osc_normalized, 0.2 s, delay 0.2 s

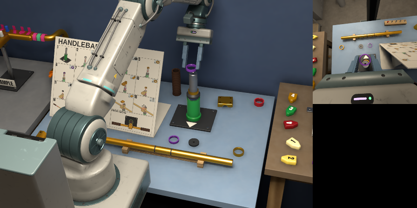R 586 -134 1025, -53 -1 -85, 0 100 -1, 35. Base. Camera -603 -460 1860, 73 28 -63, 31 -95 -6

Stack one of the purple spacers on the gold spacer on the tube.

[0.004, 0.003, -0.044, 0.000, 0.002, 0.011, 1.00, 0.000, 0.000, 0.000]
